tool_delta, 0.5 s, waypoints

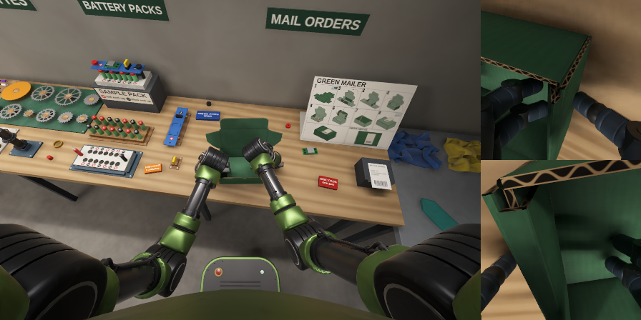R 115 859 460, -4 97 26, -100 -5 4, 89, tips 0 -52 146, 12 56 146, -12 51 147. L -85 837 429, 31 89 35, -94 33 -1, 23, tips 0 19 144, 12 -25 147, -12 -17 144. Base. Head 0 60. Camera 878, 0 87 50, 100 0 0

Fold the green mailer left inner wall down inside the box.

R505500511503500499485t500501501i500494502m500500500 L499501500500500500483t500495503i500500500m500519491 B500500500
